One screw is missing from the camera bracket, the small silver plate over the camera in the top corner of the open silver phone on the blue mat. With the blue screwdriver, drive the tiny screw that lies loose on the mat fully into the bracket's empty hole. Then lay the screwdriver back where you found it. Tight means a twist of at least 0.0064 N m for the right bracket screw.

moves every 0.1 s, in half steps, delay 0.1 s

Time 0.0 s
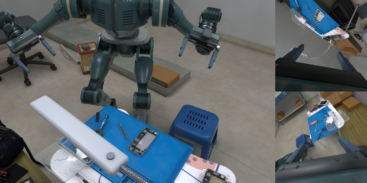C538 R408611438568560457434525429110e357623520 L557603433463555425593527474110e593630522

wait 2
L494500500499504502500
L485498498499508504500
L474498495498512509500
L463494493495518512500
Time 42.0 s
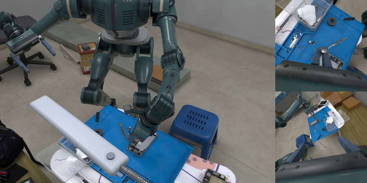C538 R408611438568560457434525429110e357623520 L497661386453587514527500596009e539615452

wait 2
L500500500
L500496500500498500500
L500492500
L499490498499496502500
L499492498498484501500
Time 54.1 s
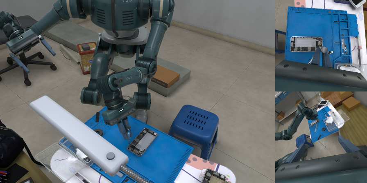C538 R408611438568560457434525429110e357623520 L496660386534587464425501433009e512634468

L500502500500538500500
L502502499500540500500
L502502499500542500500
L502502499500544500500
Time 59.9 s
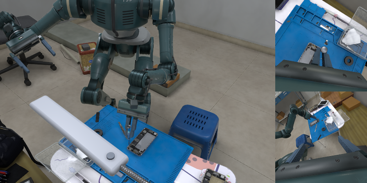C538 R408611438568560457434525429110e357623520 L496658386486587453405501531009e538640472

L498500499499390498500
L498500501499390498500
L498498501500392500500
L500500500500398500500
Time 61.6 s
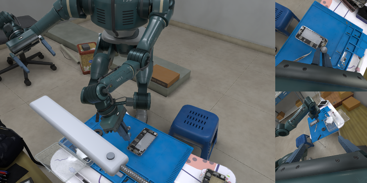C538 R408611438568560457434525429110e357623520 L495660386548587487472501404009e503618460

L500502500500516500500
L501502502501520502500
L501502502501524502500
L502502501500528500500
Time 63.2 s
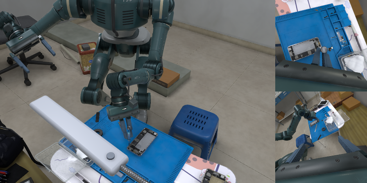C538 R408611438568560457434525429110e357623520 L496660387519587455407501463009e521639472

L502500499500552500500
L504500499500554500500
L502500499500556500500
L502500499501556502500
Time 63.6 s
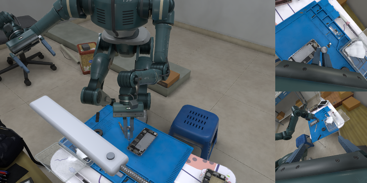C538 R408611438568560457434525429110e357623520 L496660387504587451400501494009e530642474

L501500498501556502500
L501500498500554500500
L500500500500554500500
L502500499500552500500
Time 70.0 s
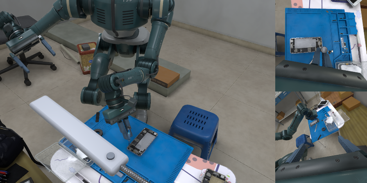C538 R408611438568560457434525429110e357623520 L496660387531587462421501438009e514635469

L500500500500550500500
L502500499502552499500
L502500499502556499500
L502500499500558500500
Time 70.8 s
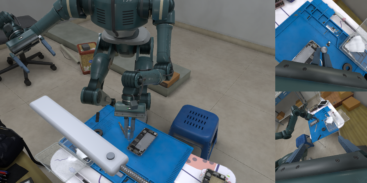C538 R408611438568560457434525429110e357623520 L496660387495587451401501514009e533641473

L501500498500562500500
L501500498500560500500
L502500499500558500500
L502500499500556500500
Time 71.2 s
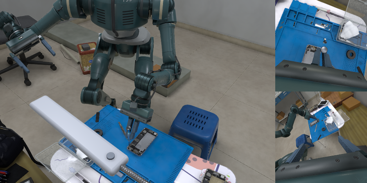C538 R408611438568560457434525429110e357623520 L496660386476587458414501550009e542640472

L500500500500556500500
L500500500500556500500
L500500500500556500500
L501500498500556500500
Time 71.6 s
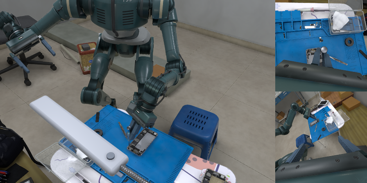C538 R408611438568560457434525429110e357623520 L497660386460587473445500583009e547635468

L501500498500556500500
L502500499498556501500
L500500500498554501500
L500500500500552500500
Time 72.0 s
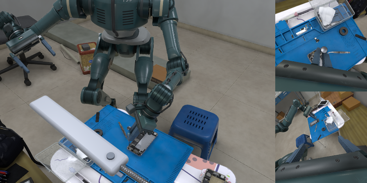C538 R408611438568560457434525429110e357623520 L497660386452587491482501598009e547629462

L499500498500546500500
L499500498500540500500
L500500500500532500500
L500500500499526498500
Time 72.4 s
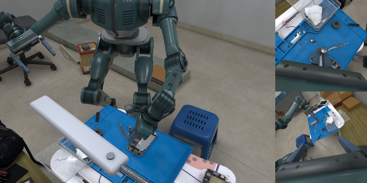C538 R408611438568560457434525429110e357623520 L497660386451587507513500599009e543621455

L500500500498520499500
L500500500500514500500
L500496500500508500500
L500494500500500500500
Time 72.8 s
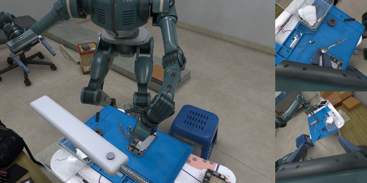C538 R408611438568560457434525429110e357623520 L497660386452587513526500596009e541616452

L500492500500484500500
L500492500500464500500
L501494502500442500500
L501498502500424500500
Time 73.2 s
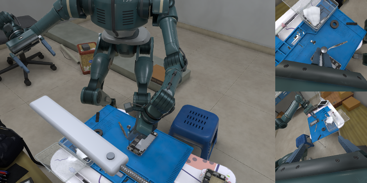C538 R408611438568560457434525429110e357623520 L497658386452587504510501600009e543619454

L501500502500408500500
L498500501501398502500
L498500501501392502500
L496500501500392500500
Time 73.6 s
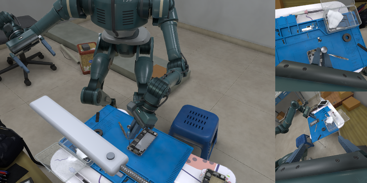C538 R408611438568560457434525429110e357623520 L497658386459587473446501584009e548632465

L496500501502392499500
L496500501500392500500e434526518
L498500501500392500500
L499500502500392500500
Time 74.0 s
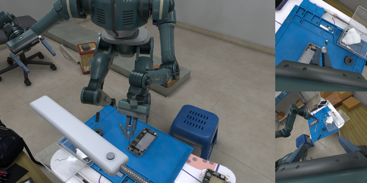C538 R408611438568560457434525429110e357623520 L496658386490587452403501523009e540640471

L500500500500392500500
L498500501499392498500
L498500501499392498500
L498500501500396500500
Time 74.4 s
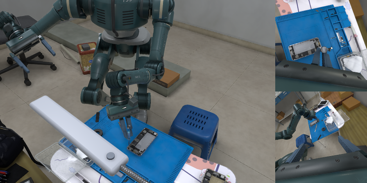C538 R408611438568560457434525429110e357623520 L496659387526587459414501448009e522638470

L499500498500408500500
L499502498500424500500
L501502498500444500500
L501504498500460500500
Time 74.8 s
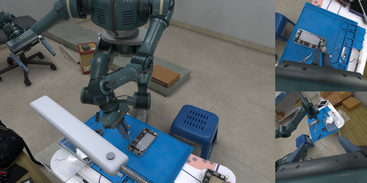C538 R408611438568560457433525429110e357623520 L495659386545587479456502410009e507624462

L499504498498480501500
L500504500
L502506499500500500500
L502506499
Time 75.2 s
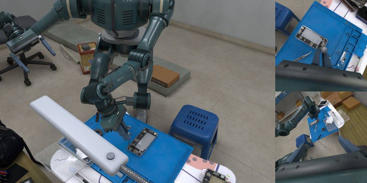C538 R408611438568560457434525429110e357623520 L495660386548587487473501404009e504618460

hold
hold
hold
L500502500500504500500
L500502500500508500500
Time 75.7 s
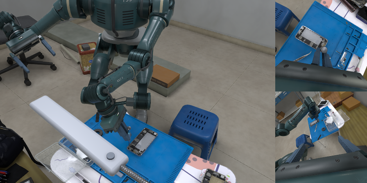C538 R408611438568560457434525429110e357623520 L495660386548587487472501404009e504618460

L500502500500512500500
L501502502500516500500
L501502502500522500500
L501502502501528502500
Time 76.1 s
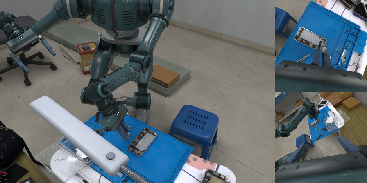C538 R408611438568560457434525429110e357623520 L495660386547587482463501407009e505621461

L500502500500532500500
L502502499500534500500
L502502499502536499500e530530513
L502502499502538499500
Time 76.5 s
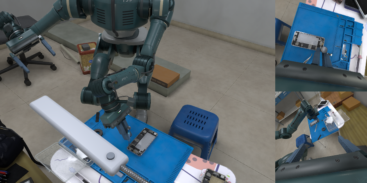C538 R408611438568560457434525429110e357623520 L496660386541587472443501418009e509628465

L500502500500542500500
L501502502500544500500
L501502502500546500500
L502502499500546500500
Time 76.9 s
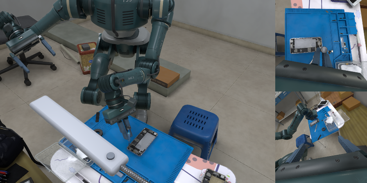C538 R408611438568560457434525429110e357623520 L496660387533587463423501436009e516635468

L502502499500548500500
L502500499502552499500
L502500499502556501500
L502500499501558502500
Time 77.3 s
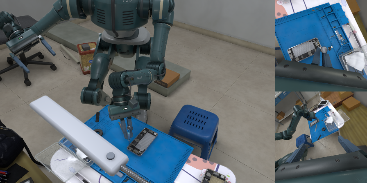C538 R408611438568560457434525429110e357623520 L496660387516587453404502471009e524639471

L502500499500560500500
L500500500500562500500
L499500498500562500500
L502500499500562500500e553492496
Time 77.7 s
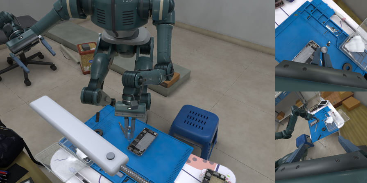C538 R408611438568560457434525429110e357623520 L496660386497587451400501509009e534641473

L502500499500560500500
L502500499500560500500
L499500498501558502500
L501500498501558502500
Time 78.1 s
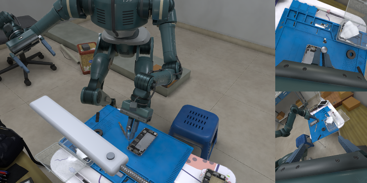C538 R408611438568560457434525429110e357623520 L496660386474587459416501555009e543639471

L501500498500556500500
L502500499500556500500
L500500500500556500500
L500500500498556501500
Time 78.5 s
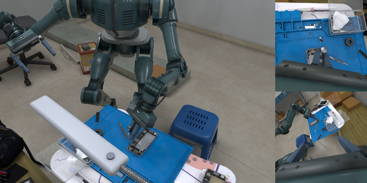C538 R408611438568560457434525429110e357623520 L497660386459587473445500583009e548635467

L500500500498556501500
L502500499500556500500
L502500499500554500500
L500500500500550500500
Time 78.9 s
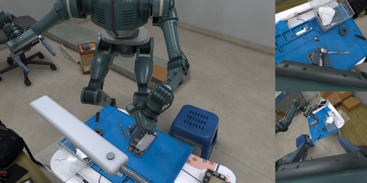C538 R408611438568560457434525429110e357623520 L497660386452587488477500597009e548628461

L499500498499546498500
L499500498499540498500
L500500500498534501500
L500500500498526501500
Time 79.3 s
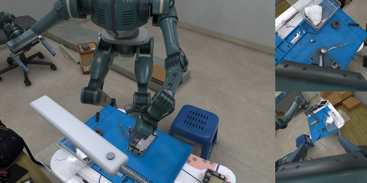C538 R408611438568560457434525429110e357623520 L497660386451587507513500599009e544620455

L500500500500520500500
L498500501500514500500
L499496498
L500494500500500500500
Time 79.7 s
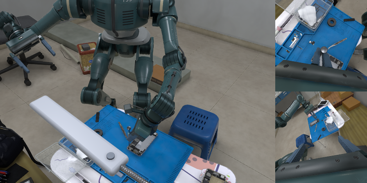C538 R408611438568560457434525429110e357623520 L497660386452587513526500596009e541616452

L500490500500484500500
L502492501500464500500
L502496501500442500500
L498498501500424500500
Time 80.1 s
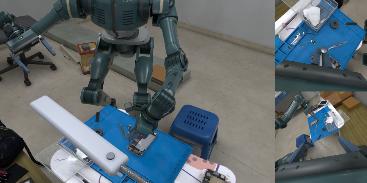C538 R408611438568560457434525429110e357623520 L497658386451587504510501600009e544619454

L498500501502408499500
L498500501502398499500
L498500501500394500500
L496498501500392500500e472548541
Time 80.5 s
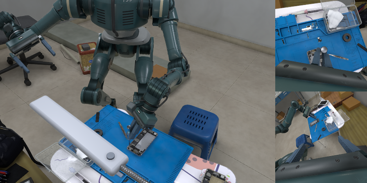C538 R408611438568560457434525429110e357623520 L497658386460588473446501584009e549631464

L496500501501392502500
L499500502500392500500
L499500502500392500500
L498500501500390500500
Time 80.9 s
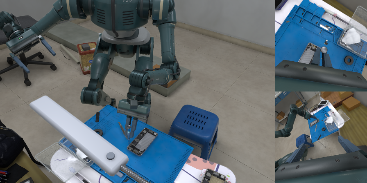C538 R408611438568560457434525429110e357623520 L496658386490587452403501523009e541639471

L498500499499392498500
L500500500499392498500
L500500500499392498500
L500500500500396500500
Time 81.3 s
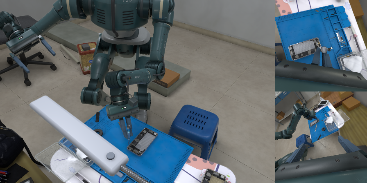C538 R408611438568560457434525429110e357623520 L496659387526587459415501448009e523637469

L500500500500408500500
L499502498500424500500
L499504498500444500500
L499504498498460501500
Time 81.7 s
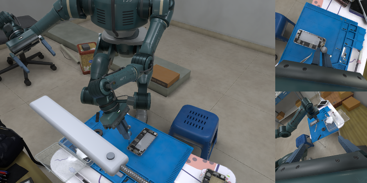C538 R408611438568560457433525430110e357623520 L495659386546587482460502408009e507624462

L502504499498478501500
L500504500
L500506500
L500506500
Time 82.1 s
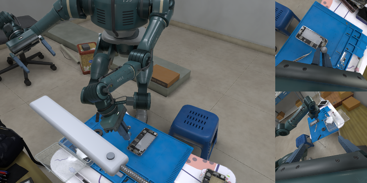C538 R408611438568560457434525429110e357623520 L495659386548587488473501404009e505618459

hold
hold
L502502499500504500500
L502502499500508500500
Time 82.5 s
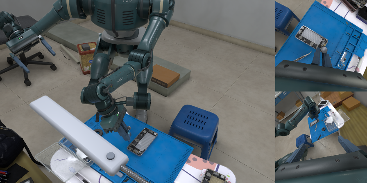C538 R408611438568560457434525429110e357623520 L495660386548587487473501404009e505618459

L502502499500514500500
L500502500500518500500
L500502500502522499500
L500502500502526499500
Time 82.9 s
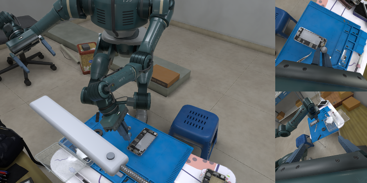C538 R408611438568560457434525429110e357623520 L496660386546587482463501407009e506622461

L501502502500532500500
L501502502500536500500
L501502502500536500500e531530514
L500502500500538500500
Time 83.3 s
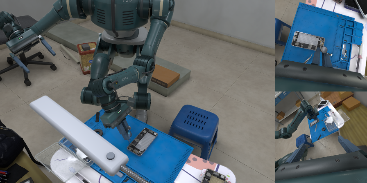C538 R408611438568560457434525429110e357623520 L496660386541587472442501418009e510628465

L502502499500540500500
L500502500502544499500
L502502499502546499500
L500500500500546500500
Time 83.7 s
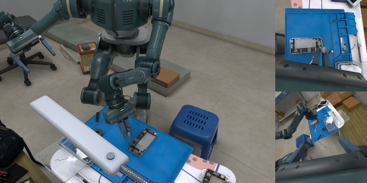C538 R408611438568560457434525429110e357623520 L496660386531587462421501439009e516634468

L502500499500548500500
L502500499500552500500
L502500499500556500500
L500500500501558502500
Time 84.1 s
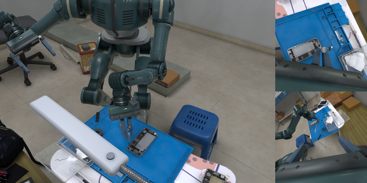C538 R408611438568560457434525429110e357623520 L496660386516587453404501471009e525639471

L500500500501560502500
L502500499500562500500
L502500499500562500500
L502500499500562500500
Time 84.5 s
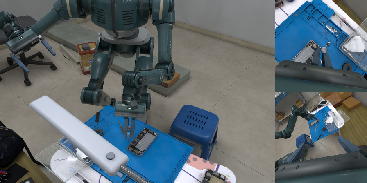C538 R408611438568560457434525429110e357623520 L496660386494587451401501514009e535641472

L502500499500562500500
L502500499500560500500
L502500499500558500500
L499500498500556500500
